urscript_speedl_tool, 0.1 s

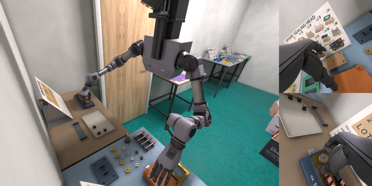R -430 735 1026, 0 100 0, -27 0 -96, 50, tips 15 14 124, 23 79 125, 5 79 126, -11 40 66, -27 38 60. L 148 596 344, 0 100 0, 69 0 72, 96, tips 15 12 123, 26 -105 124, 5 -106 125, -16 -106 122, -40 -102 103. Base. Camera 795, 4 51 86, 100 -8 0

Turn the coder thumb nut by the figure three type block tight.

speedl(in_tool([0.000, 0.000, 0.000, 0.00, 0.00, 0.00]), a=5) # right
rq_move(122) # right
set_thumb([0.000, 0.000, 0.000]) # right
set_index([0.000, 0.000, 0.000]) # right
set_middle([0.000, 0.000, 0.000]) # right
set_ring([0.000, 0.000, 0.000]) # right
set_little([0.000, 0.000, 0.000]) # right
speedl(in_tool([0.000, 0.000, 0.000, 0.00, 0.00, 0.00]), a=5) # left
rq_move(0) # left
set_thumb([0.000, 0.000, 0.000]) # left
set_index([0.000, 0.000, 0.000]) # left
set_middle([0.000, 0.000, 0.000]) # left
set_ring([0.000, 0.000, 0.000]) # left
set_little([0.000, 0.000, 0.000]) # left
set_base([0.000, 0.000, 0.00])
